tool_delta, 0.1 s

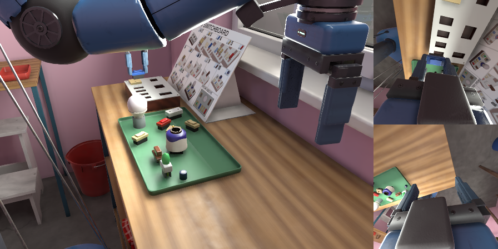R 156 178 361, 0 100 0, 17 0 -99, 94. L -177 316 1016, 0 100 -2, 93 0 36, 44. Base. Camera 457, -1 46 89, 100 2 0

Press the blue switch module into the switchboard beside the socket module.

R500500500 L551509519500501500490 B500500500
